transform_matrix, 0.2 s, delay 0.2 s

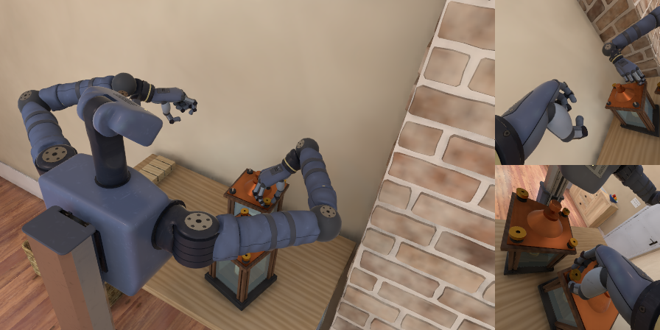R 493 -207 1074, -3 4 -100, -68 73 5, 24, tips 15 27 124, 24 66 125, 6 66 125, -10 40 66, -21 39 60. L 480 116 1282, 33 -34 -88, -62 63 -47, 18, tips 17 -24 106, 17 -70 108, 6 -44 74, -10 -40 66, -21 -39 60. Base. Camera -450 -606 1994, 71 36 -61, 51 -86 7
right matrix: -0.735 -0.678 -0.034 0.493 -0.679 0.734 0.037 -0.207 0.000 0.050 -0.999 1.074; gripper: 0.024; thumb: 0.015 0.027 0.124; index: 0.024 0.066 0.125; middle: 0.006 0.066 0.125; ring: -0.010 0.040 0.066; little: -0.021 0.039 0.060
left matrix: -0.714 -0.619 0.328 0.480 -0.700 0.627 -0.341 0.116 0.006 -0.473 -0.881 1.282; gripper: 0.018; thumb: 0.017 -0.024 0.106; index: 0.017 -0.070 0.108; middle: 0.006 -0.044 0.074; ring: -0.010 -0.040 0.066; little: -0.021 -0.039 0.060
base: 0.000 0.000 0.000

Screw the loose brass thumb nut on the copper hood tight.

right matrix: -0.943 -0.332 -0.017 0.492 -0.332 0.942 0.046 -0.207 0.001 0.049 -0.999 1.074; gripper: 0.009; thumb: 0.017 0.042 0.120; index: 0.022 0.056 0.123; middle: 0.006 0.058 0.122; ring: -0.010 0.041 0.065; little: -0.021 0.039 0.059
left thumb: 0.017 -0.023 0.106; index: 0.017 -0.071 0.108; middle: 0.007 -0.043 0.074; little: -0.021 -0.039 0.059
